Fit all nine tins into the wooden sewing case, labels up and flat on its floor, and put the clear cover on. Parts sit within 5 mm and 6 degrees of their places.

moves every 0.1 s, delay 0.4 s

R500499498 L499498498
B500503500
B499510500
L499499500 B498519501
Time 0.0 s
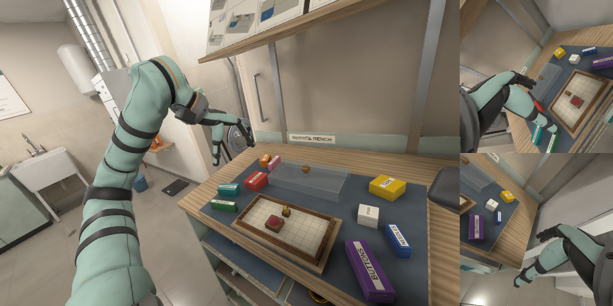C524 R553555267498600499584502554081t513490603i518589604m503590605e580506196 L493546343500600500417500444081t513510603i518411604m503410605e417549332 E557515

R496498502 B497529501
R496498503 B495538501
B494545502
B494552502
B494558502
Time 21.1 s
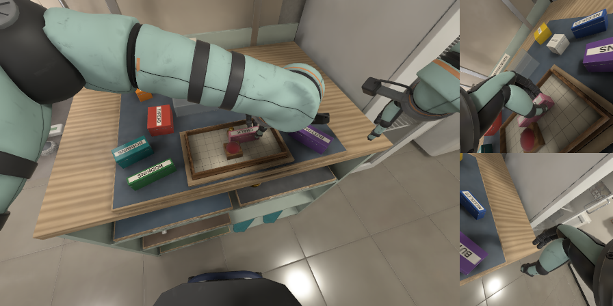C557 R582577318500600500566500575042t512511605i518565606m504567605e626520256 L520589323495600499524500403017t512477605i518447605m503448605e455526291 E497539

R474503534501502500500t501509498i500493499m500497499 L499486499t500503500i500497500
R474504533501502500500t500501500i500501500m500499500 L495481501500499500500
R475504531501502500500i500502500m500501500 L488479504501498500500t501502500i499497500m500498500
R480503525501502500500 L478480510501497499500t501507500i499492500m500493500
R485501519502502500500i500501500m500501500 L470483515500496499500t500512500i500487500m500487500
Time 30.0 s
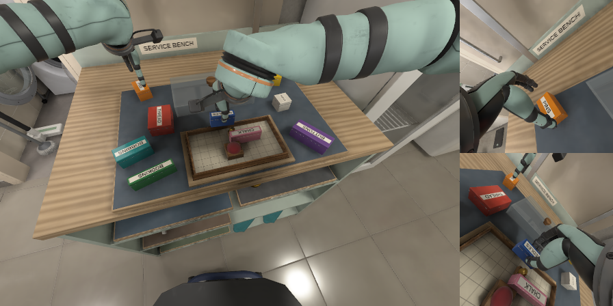C557 R499580327500600500471500596014t513526604i517553605m504552605e580521295 L437582367500600500555500417073t513503605i518418605m503418605e410534283 E497539

R501503498
R501504498
R501504498
R500504498
R500504499
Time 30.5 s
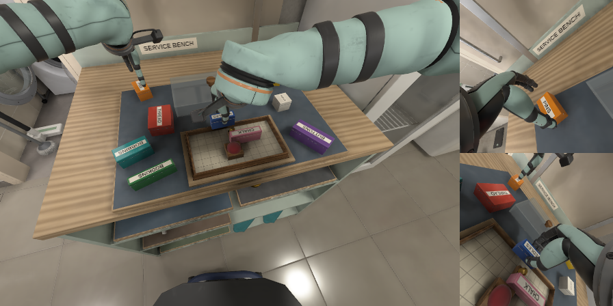C557 R499582327504600505465497594014t513526604i517553605m504552605e579521295 L437582367500600500555500417073t513503605i518418605m503418605e410534283 E497539

R500504499
R501504499
R501504499
R500504499
R500504499
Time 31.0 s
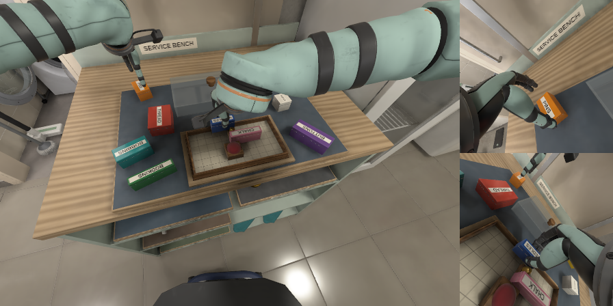C557 R499585327504600505465497594014t513526604i517553605m504552605e579523296 L437582367500600500555500417073t513503605i518418605m503418605e410534283 E497539

R501503499
R501501499
hold
hold
Rt500507499i500496499m500497499 L500503499
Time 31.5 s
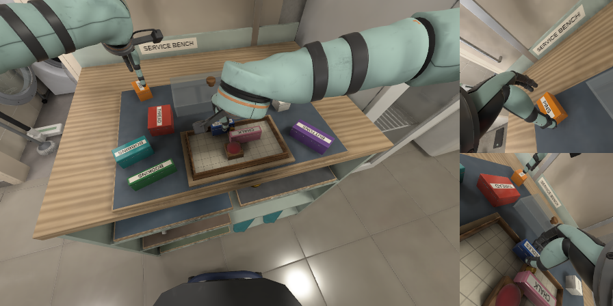C557 R499588327504600505465497594014t513526604i517553605m504552605e578525297 L437582367500600500555500417073t513503605i518418605m503418605e410534283 E497539

Rt500501500i500499500m500499500 L500509499t500498500i500503500m500503500
R500499499t500499500i500501500m500501500 L500514499t500496500i500506500m500505500
Rt500499500i500502500m500502500 L500516499t500496500
Rt500499500i500503500m500503500 L501512498t500496500i500506500m500505500
Rt500498500i500503500m500503500 L501506498t500496500i500506500m500505500
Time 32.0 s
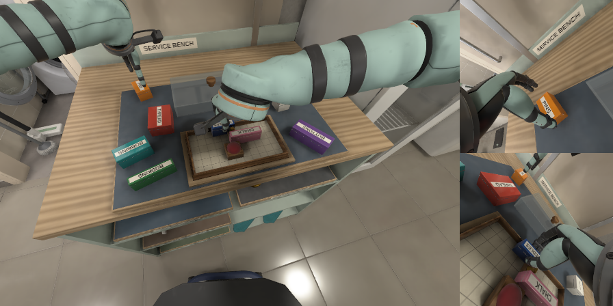C557 R499588327504600505465497594015t512525605i517553605m504552605e578525297 L437583367500600500555500417073t513503605i518418605m503418605e409535283 E497539

Rt500497500i500503500m500503500 L500502499t500496500i500506500m500505500
Rm500504500 Lt500496500i500505500m500505500
Rt500498500 L501498498t500501500i500500501m500505500
Ri500501500 Lt499500500i500501500m501500500
Lt500493500i500505500m500501500
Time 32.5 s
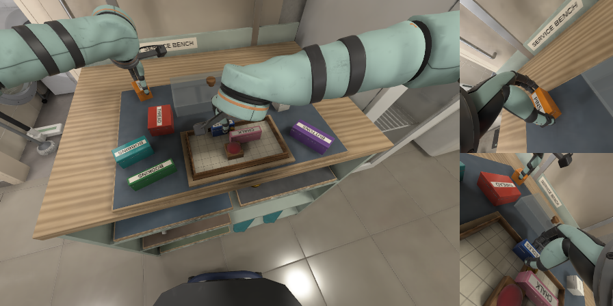C557 R499588327504600505465497594021t512523605i517556605m504556605e578525297 L437590367500600500555500417058t513497605i518427605m503426605e409538283 E497539

Lt500486500i500508499m500503499
Ri500501500 Lt501483499i500510499m500505499
hold
R501498499 Lt501484499i499511499m500506499
R501493499 L500495499
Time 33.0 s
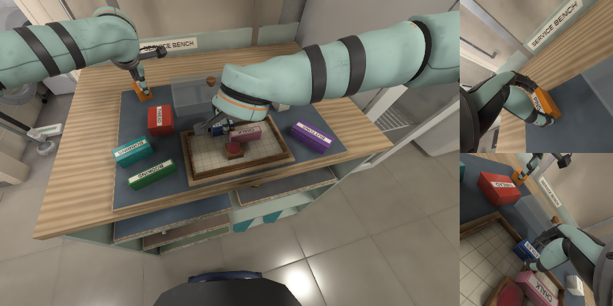C557 R499588327504600505465497594026t512520605i517558605m504559606e578525297 L437590367500600500555500417056t513497605i518429605m503428605e409538283 E497539

R501488499500501500500 L501492499
R505483499500504500500 L504488496500503501500
R511479500500508500500t501497500i500502500m500502500 L508486493500508501500
R522479501500513501500t501491500i500508500m500508500 L515485489500513500500
R532481503500516501500t500487500i500512500m500512500 L521485485499517500500
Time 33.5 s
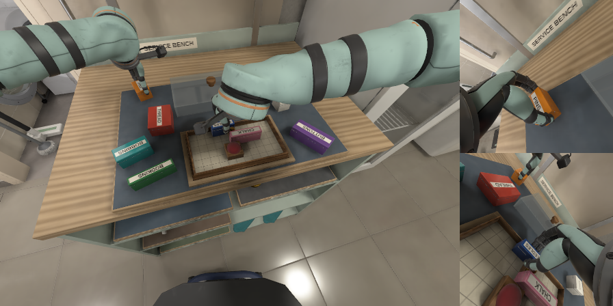C557 R499587327503600504466497594027t512520605i517559605m504559606e579523296 L437589367500600500555500417054t513496604i517429605m503429605e409537283 E497539

R540485504500518501500 L527485481499518500500
R545487504500519501500 L531486479500518500500
R547490505500519500500 L532486478500519500500
R547491505500519500500 L532487478499519499500
R546493505500519500500 L532488479499519499500
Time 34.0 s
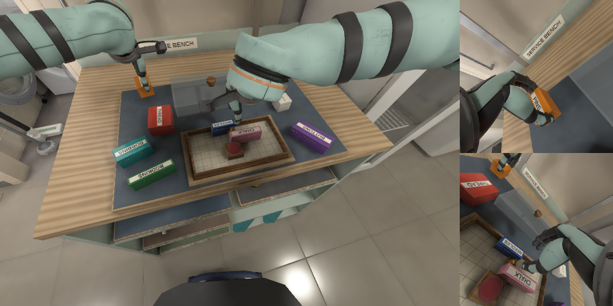C557 R511577328503600504487497599045t513511605i517569605m504569606e587517291 L444583362499600500535500406054t513496604i517429605m503429605e406534280 E497539

R546495505500518500500 L531490479499519500500
R547496505500518500500 L532491478499519500500
R547497505499519500500 L532491478500518499500
R547498505500519500500 L531492478500518499500
R546499505500519500500 L531493478499519500500e507498504
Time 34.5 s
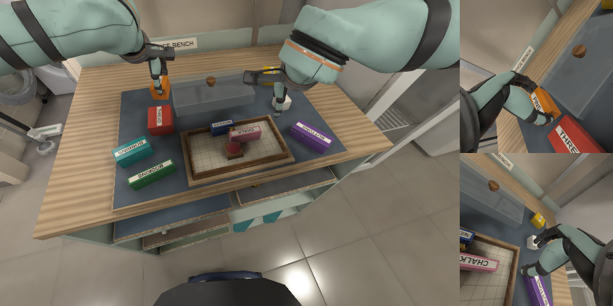C557 R536573332502600503522497597052t512507605i517571605m504572606e601515283 L462576351499600500500500400054t513496604i517429605m503429605e404532279 E497539

R546500505500519500500 L531494478499519500500
R546501505500518500500 L531495478499518499500
R546501505500518500500 L531496478499518499500
R546502504500519500500 L530497479500518500500
R546502504500519500500 L531498479500519500500
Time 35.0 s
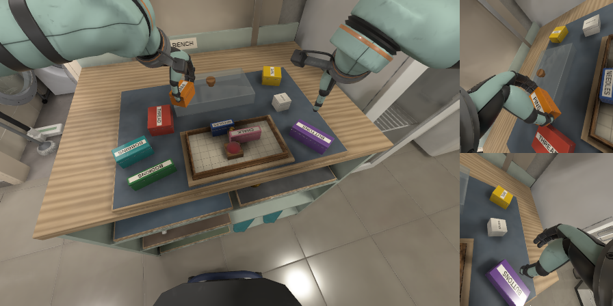C557 R561572336501600502555498584052t512507605i517571605m504572606e612516274 L479573340499600500465500406054t513496604i517429605m503429605e407531281 E497539

R545502505499518499500 L530499478500519499500
R541501504499518499500 L530500478500518499500
R534500503500518500500 L530501478499518500500
R523500502500514500500 L530502478499518500500
R514500501500510499500 L530503479500519499500
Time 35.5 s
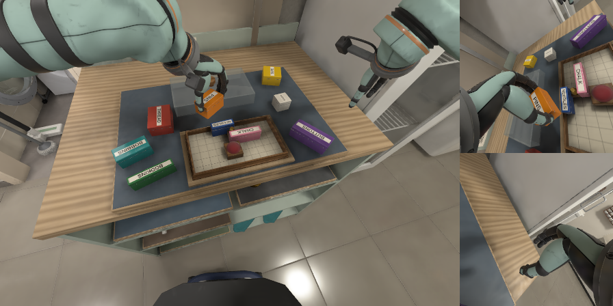C557 R587574339500600501581500559052t512507605i517571605m504572606e618519268 L497572328499600500434499425054t513496604i517429605m503429605e413533285 E497539

R506499500 L527505481500519499500
R500498499500502499500 L522506483500517499500
L515506487500514500500
R499498499501500500500 L508506492500510500500
R499498499 L503504496500505499500
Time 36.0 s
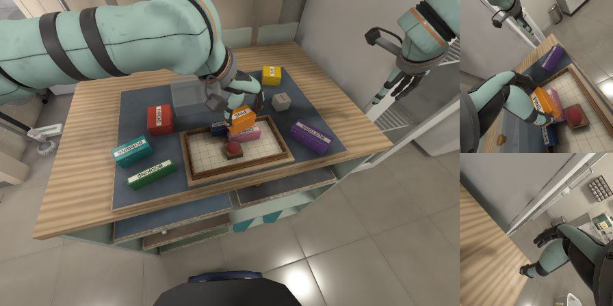C557 R601575341500600499593500536052t512507605i517571605m504572606e618520268 L514574317499600500412499453054t513496604i517429605m503429605e423537290 E497539

L500502498
hold
L499498499500500500500
hold
hold
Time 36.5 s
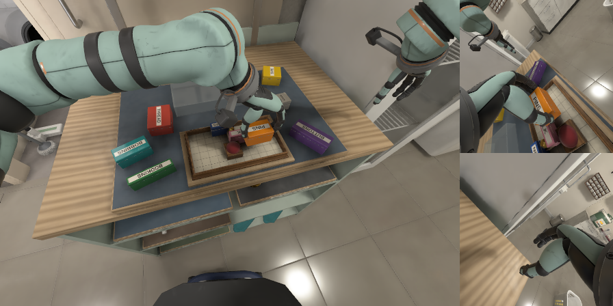C557 R601575341500600500594500535052t512507605i517571605m504572606e618520268 L521578313500600500404500471054t513496604i517429605m503429605e427542291 E497539

hold
hold
R498498498
L498499499
R498497499
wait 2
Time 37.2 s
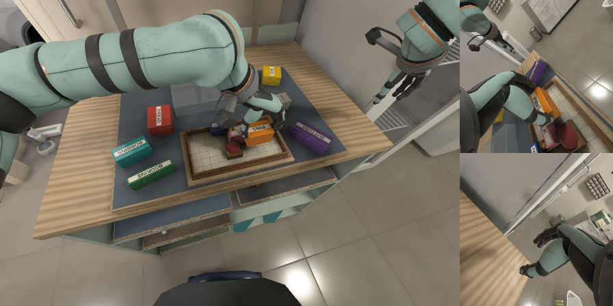C557 R601575341500600500594500535052t512507605i517571605m504572606e618520269 L521578313500600500404500471054t513496604i517429605m503429605e427542291 E497539

hold
L499498498
L498499497500501501500
L497501497
L498503498
L499503499
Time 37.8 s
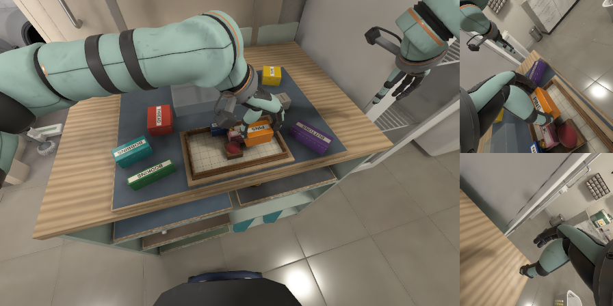C557 R601575341500600500594500535052t512507605i517571605m504572606e618519269 L520578313500600500404500471054t513496604i517429605m503429605e427542291 E497539

L499504499
L499504499
L499504499
L499504499
L499504498
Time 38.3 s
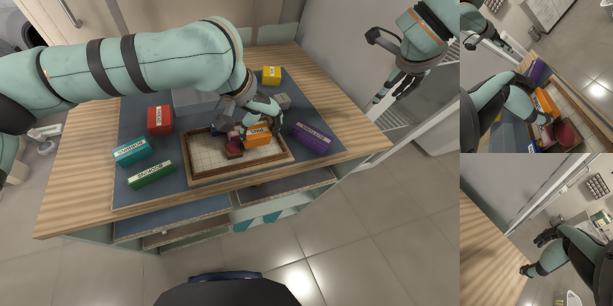C557 R601575341500600500594500535052t512507605i517571605m504572606e618519269 L520580312499600500404499472054t513496604i517429605m503429605e426543291 E497539

L499504498
L499504499
L499504499
L499503499
L498503500
